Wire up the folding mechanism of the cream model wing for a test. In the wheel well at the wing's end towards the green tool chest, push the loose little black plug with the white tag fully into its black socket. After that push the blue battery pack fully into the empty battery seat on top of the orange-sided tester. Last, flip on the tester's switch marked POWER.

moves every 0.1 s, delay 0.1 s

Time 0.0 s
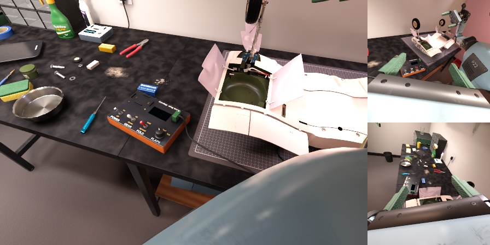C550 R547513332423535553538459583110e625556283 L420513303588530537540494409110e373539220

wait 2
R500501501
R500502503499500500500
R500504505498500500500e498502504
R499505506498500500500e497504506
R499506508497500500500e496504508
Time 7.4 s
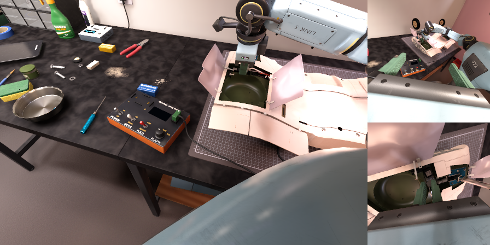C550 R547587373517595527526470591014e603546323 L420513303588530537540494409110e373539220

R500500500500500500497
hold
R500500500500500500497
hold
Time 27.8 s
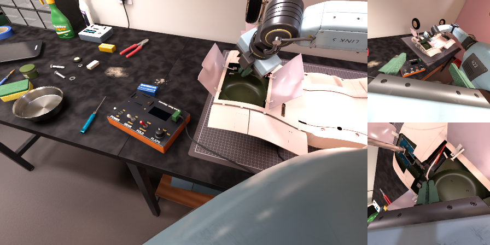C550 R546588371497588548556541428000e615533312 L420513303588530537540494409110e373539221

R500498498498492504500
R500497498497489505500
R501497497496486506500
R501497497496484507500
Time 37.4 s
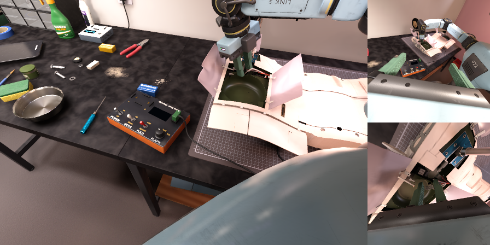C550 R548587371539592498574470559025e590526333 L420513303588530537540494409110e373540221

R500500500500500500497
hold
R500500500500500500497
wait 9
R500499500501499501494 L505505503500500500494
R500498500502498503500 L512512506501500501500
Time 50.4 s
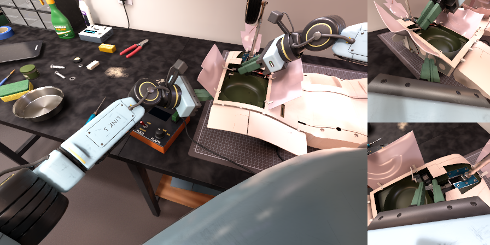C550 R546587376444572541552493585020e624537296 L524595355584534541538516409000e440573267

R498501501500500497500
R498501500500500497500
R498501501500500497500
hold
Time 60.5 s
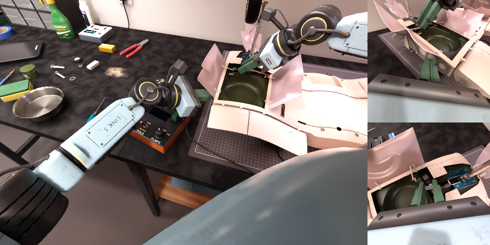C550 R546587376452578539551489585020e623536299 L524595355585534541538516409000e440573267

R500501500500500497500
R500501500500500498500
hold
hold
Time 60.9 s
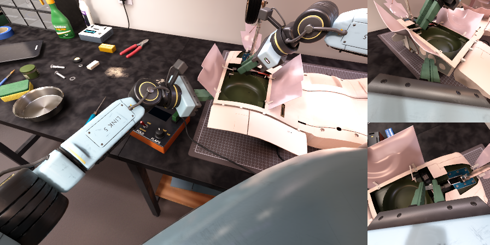C550 R546587376455581539551487585020e622535300 L524595355585534541538516409000e440573267

hold
R500499500
hold
R501499500
R501499500
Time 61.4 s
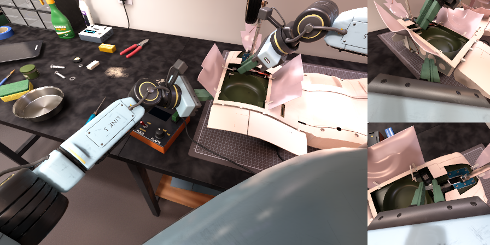C550 R546587376456581539551487585020e622535300 L524595355585534541538516409000e440573267

hold
hold
R499500501
hold
R499500500
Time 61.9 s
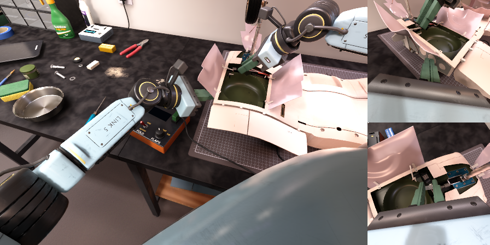C550 R546587376455581539551487585020e622535300 L524595355585534541537516409000e440573267

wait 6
R500500500
hold
R501501500
hold
hold
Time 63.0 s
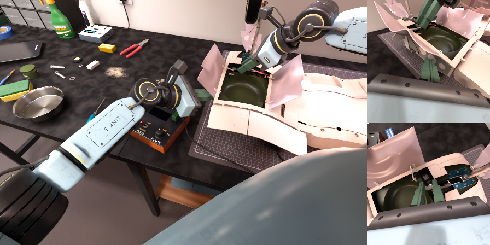C550 R546587376455581539551487585020e622535300 L524595355585534541537516409000e440573267

R500501501
hold
R500501500
hold
hold
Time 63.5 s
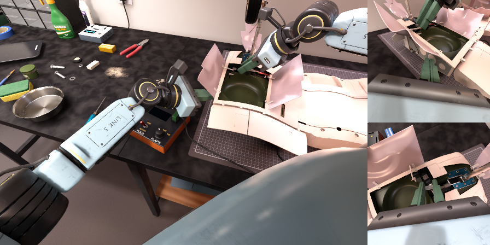C550 R546587376455581539551487585020e622535300 L524595355585534541537516409000e440573267

hold
hold
hold
hold
R499500500
hold
hold
hold
hold
R499500500
hold
hold
R499501501
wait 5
R500500500
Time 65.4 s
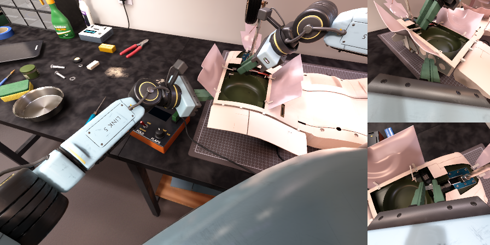C550 R546587376456581539551487585020e622535300 L524595355585534541538516409000e440573267

hold
R501500500
R501499500
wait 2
R500500501
hold
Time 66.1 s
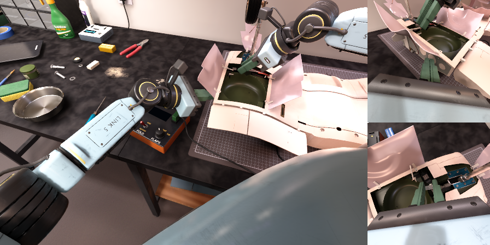C550 R546587376455581539551487585020e622535300 L524595355585534541538516409000e440573267

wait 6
R499500500
hold
hold
R499500500
hold
hold
hold
hold
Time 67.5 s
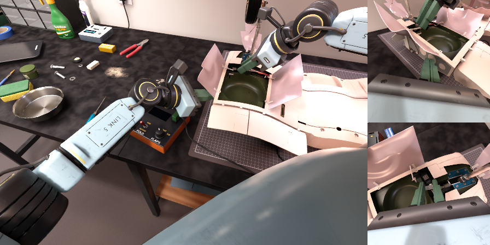C550 R546587376456581539551487585020e622535300 L524595355585534541538516409000e440573267

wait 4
R500500500
R500500500500500502500
R500500500501500504500
R500500500501500505500
R500500500501500505500
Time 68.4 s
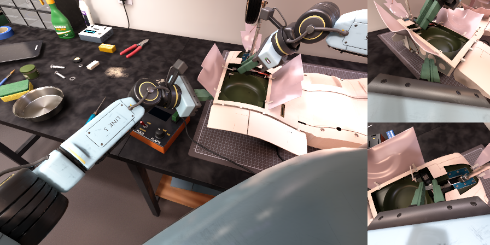C550 R546587376453579539551488585020e623536299 L524595355585534541538516409000e440573267

R500501500501500504500
R501501500500500504500
R500501500500500503500
hold
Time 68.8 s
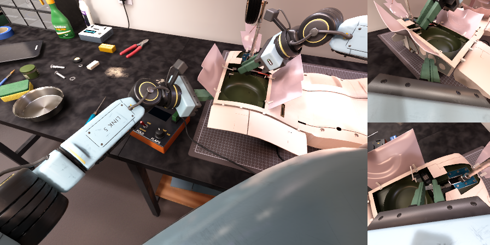C550 R546587376448575540552491585020e624536297 L524595355585534541538516409000e440573267

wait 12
R499500501
hold
hold
R499500500
hold
hold
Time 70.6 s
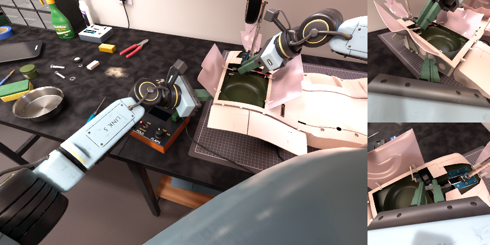C550 R546587376448575540552491585020e624536297 L524595355585534541538516409000e440573267

hold
hold
hold
R500500500
hold
hold
hold
hold
hold
hold
hold
R499500500
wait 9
R499499500
hold
hold
hold
hold
hold
hold
R500498500
hold
hold
hold
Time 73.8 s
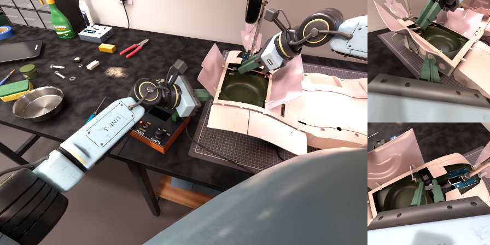C550 R546587376448575540552491585020e624536297 L524595355585534541537516409000e440573267

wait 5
R499500500
hold
hold
R499500500
hold
R498500500
hold
hold
R497500500
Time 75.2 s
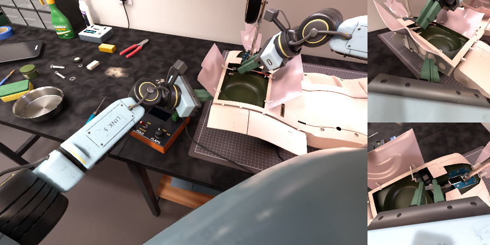C550 R546587376448575540552491585020e624536298 L523595355584535541538516409000e440573267

hold
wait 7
R498500500
R499500500
hold
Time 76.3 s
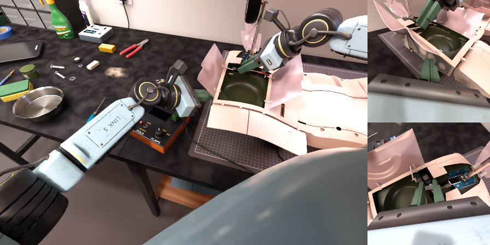C550 R546587376448575540552491585020e624536298 L523595355584535541538516409000e440573267

hold
R499500499500502500500
hold
R499500499500502501500
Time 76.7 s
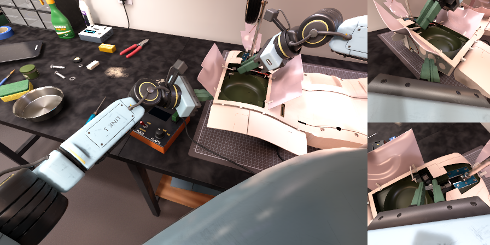C550 R546587376449576541554491584020e624536297 L523595355584535541538516409000e440573267

R499500499500502501500
R499500499500502500500
R499500499500502500500
R499500499500503501500
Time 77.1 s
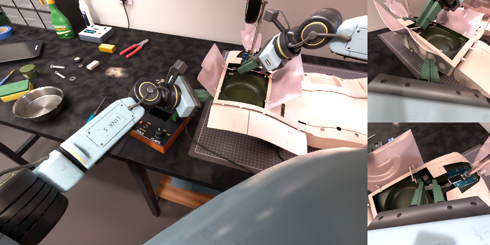C550 R546587376450575542556491583020e624536297 L523595355584535541537516409000e440573267

hold
R499500499500502500500
hold
hold
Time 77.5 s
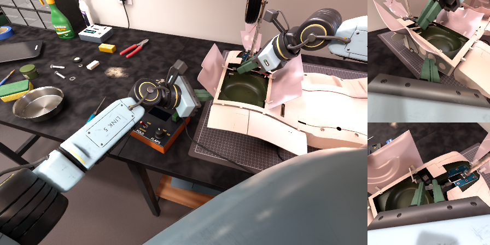C550 R546587376451575544559491580020e624536297 L523595355584535541537516409000e440573267

hold
hold
hold
hold
R499500500
hold
hold
hold
hold
R498500501
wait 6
R499500500
R500500500
hold
hold
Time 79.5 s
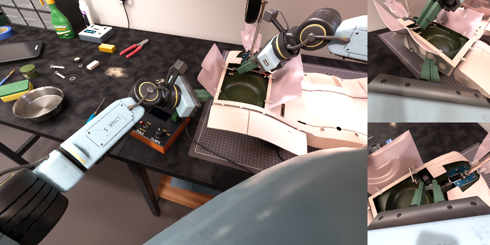C550 R545587376452576544559491580020e624536297 L523595355584535541537516409000e440573267

R500500500500500500509
hold
R500500500501500501500
R500500500502500503500e501505496
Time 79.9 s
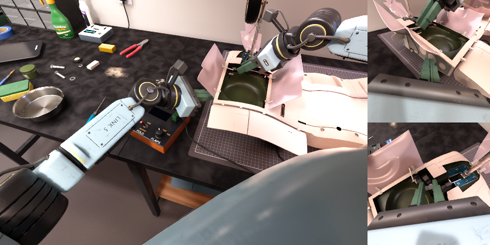C550 R545587376452576544559491580020e624536297 L523595355584535541537516409000e440573267

R500500500502500503500
R500500500502500503500
R500500500502500502500
R500500500502500502500
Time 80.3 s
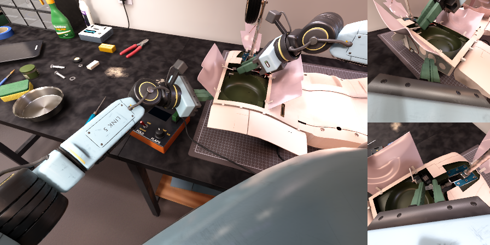C550 R546587376449573546559491580020e625537296 L523595355584535541537516409000e440573267

R500500500502499503500
R500500500503499503500
R500500500503500502500
R499500500502500502500
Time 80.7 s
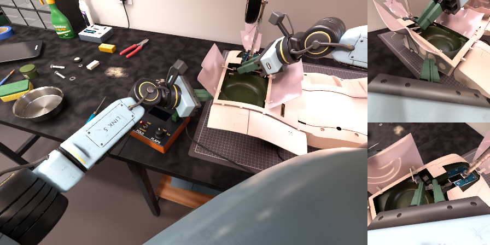C550 R546587376445569548559491580020e625538294 L523595355584535541537516409000e440573267

R499500501502500503500
R499500501502500503500
hold
hold
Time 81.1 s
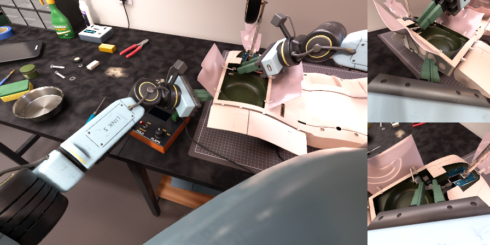C550 R546587376443566549559491580020e626538293 L523595355584535541538516409000e440573267

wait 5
R499499500
hold
hold
R498500500
hold
hold
hold
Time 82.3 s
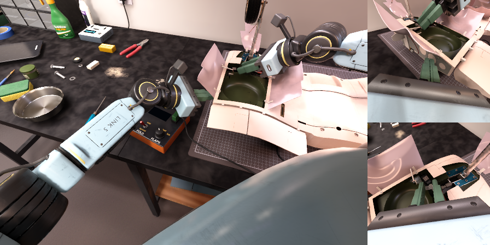C550 R546587375443566550560491580020e626538293 L523595355584535541538516409000e440573267

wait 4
R498499501500498501500
hold
R498499501500498500500
R499499500501497500500
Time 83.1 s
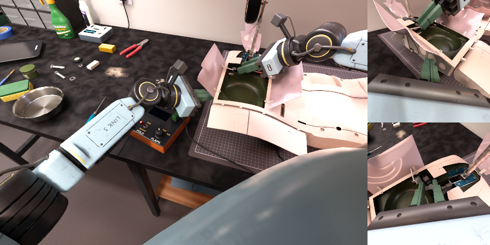C550 R545587376442566549559492581020e626538293 L523595355584535541538516409000e440573267

hold
R499499500500498500500
R499499500500497500500
hold
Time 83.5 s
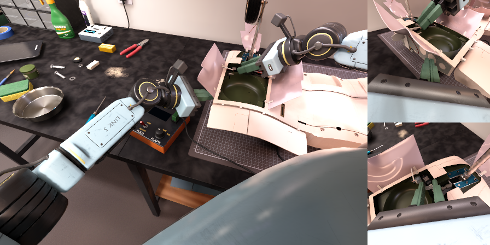C550 R545587376441566547556491582020e626538293 L523595355584535541537516409000e440573267

R499499500500498500500
R499499500500497500500
hold
R499499500501498500500
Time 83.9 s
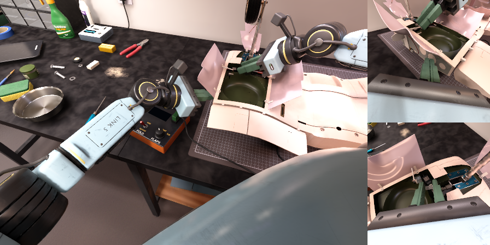C550 R545587376440566545553491584020e625538293 L523595355584535541537516409000e440573267

hold
hold
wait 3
R499499500500499500509
R500499500
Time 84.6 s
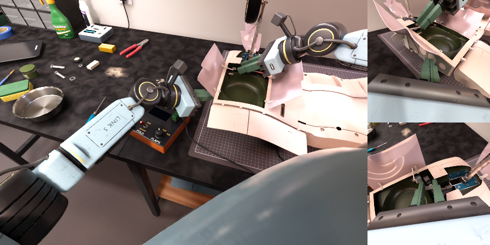C550 R545587376439566544552491585020e625538293 L523595355584535541537516409000e440573267

hold
R500499500500500501509
hold
R500499499501500501500
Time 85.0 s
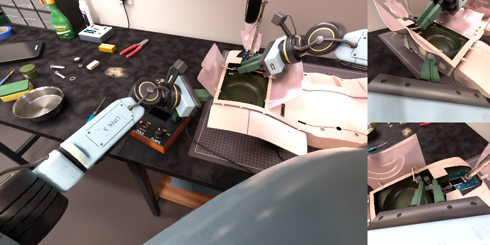C550 R545587376438566543551491586020e625538294 L523595355585534541538516409000e440573267

hold
R500499499501500502509
R500499500501500502500
hold
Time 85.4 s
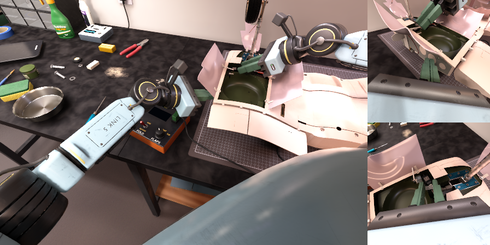C550 R545587376437564544551491585021e626538293 L523595355585534541537516409000e440573267

R500498500501500501500
hold
R500498499501500502500
hold
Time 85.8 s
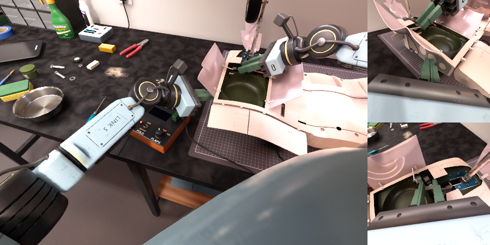C550 R546586376437563545552491585021e626538292 L523594355585534541537516409000e440573267

R500499500501499501500
hold
hold
hold
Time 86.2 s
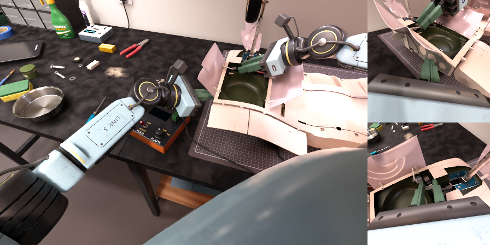C550 R546586376435562545551492586021e626539292 L523595355585534541538516409000e440573267

hold
R500499500501500500490
hold
hold
hold
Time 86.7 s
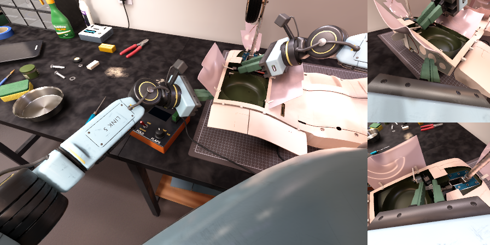C550 R546586376435562545551491585020e626539292 L523595355585534541538516409000e440573267

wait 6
R500499499500500500509
hold
R500499499500500501509
R500499499500500501509
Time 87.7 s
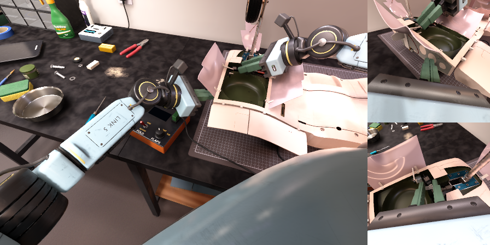C550 R546586376436562545551491585020e626539292 L523595355585534541538516409000e440573267

R500499500500500500509
R499499500500500500509
hold
R500499500500500500509
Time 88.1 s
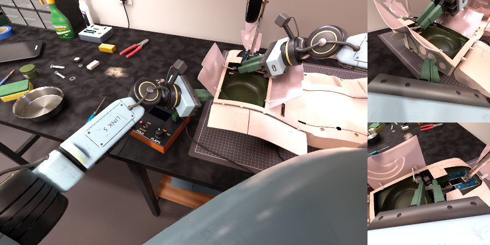C550 R546586376436562545551491585020e626539292 L523595355585534541538516409000e440573267

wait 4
R500499499
hold
hold
R500499499499500501500
R500499499498499502500
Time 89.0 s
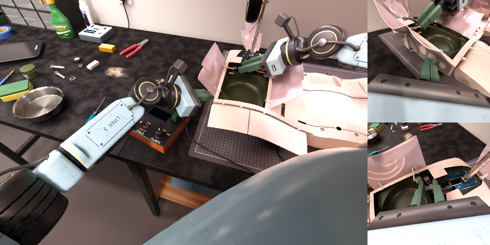C550 R546586376436562545552491585021e626538292 L523595355585534541538516409000e440573267

R500499500498499502500
R500498500497500502500
R500498500497500502500
R499499500498500502500
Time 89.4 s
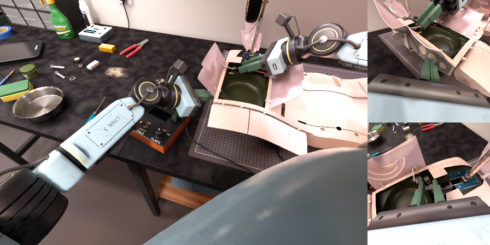C550 R546586376434562543551496586021e626539292 L524595355585534541537516409000e440573267

R499499500498500502500
R500499500497500502500
R500499500497500502500
R500499500498500502509
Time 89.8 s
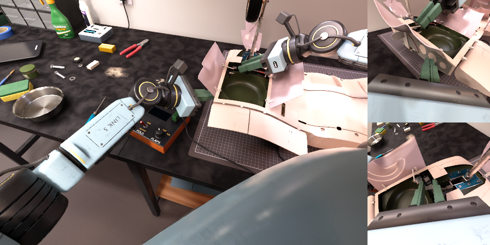C550 R546586376433562540552500586021e626539293 L524595355585534541537516409000e440573267

R500499499498500501500
hold
R500500499499500500509
hold
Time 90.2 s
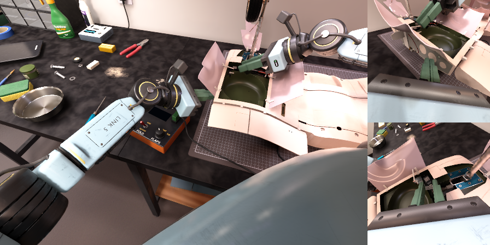C550 R546586376432562539552503586021e625539293 L524595355585534541537516409000e440573267

hold
R500500500502500500500
R500500500503500500500
R500500500504500501500
R500500500504500501500
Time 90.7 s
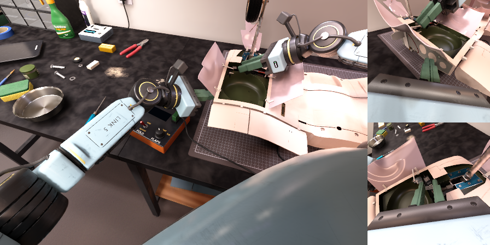C550 R546586376432561541552501586021e626539293 L524595355585534541537516409000e440573267

R500499500503500500500
R499499500503500500500
hold
hold
